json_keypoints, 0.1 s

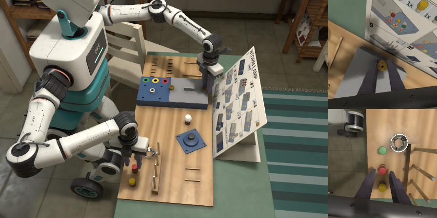R 370 -357 71, 0 0 -100, 100 -4 0, 37. L 608 91 74, 1 0 -100, 68 -73 1, 26. Base. Camera 604 -867 1049, -13 63 -77, 98 19 -2
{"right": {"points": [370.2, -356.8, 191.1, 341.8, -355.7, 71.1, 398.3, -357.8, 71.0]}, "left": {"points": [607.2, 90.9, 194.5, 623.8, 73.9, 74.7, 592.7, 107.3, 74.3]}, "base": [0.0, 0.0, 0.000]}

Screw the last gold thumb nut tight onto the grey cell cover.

{"right": {"points": [370.2, -356.7, 190.4, 341.6, -355.6, 70.5, 398.2, -357.7, 70.3]}, "left": {"points": [607.5, 91.4, 193.5, 612.6, 72.5, 73.6, 603.9, 108.8, 73.3]}}
